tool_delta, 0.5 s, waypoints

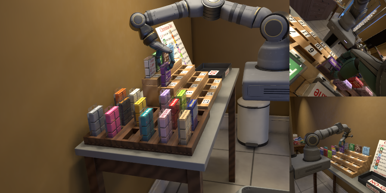R 57 296 1225, -3 100 1, 93 4 -37, 19, tips 13 24 104, 18 55 105, 3 56 105. Base. Camera 1259, -3 32 95, 100 10 0

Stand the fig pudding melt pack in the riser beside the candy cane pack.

R502498507497498500485t500506498i499496499m500498499 B500500500
